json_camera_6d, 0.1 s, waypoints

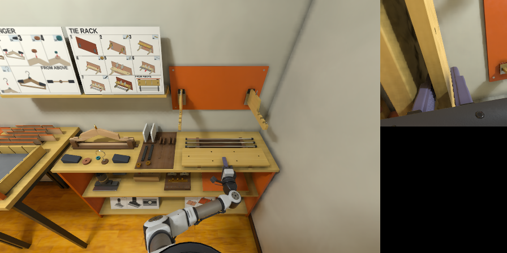R 197 202 872, -1 -63 78, 0 -78 -63, 23. Base. Head 0 39. Camera 731, 0 -78 -63
{"arm": {"position": [0.197, 0.202, 0.872], "rotation": [-1.000, 0.006, -0.010, 0.002, -0.776, -0.631], "gripper": 0.023}, "base": [0.000, 0.000, 0.000], "head": [0.000, 0.682]}

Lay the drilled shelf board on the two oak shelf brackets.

{"arm": {"position": [0.197, 0.202, 0.872], "rotation": [-1.000, 0.005, -0.010, 0.002, -0.779, -0.627], "gripper": 0.000}, "base": [0.000, 0.000, 0.000], "head": [-0.006, 0.682]}
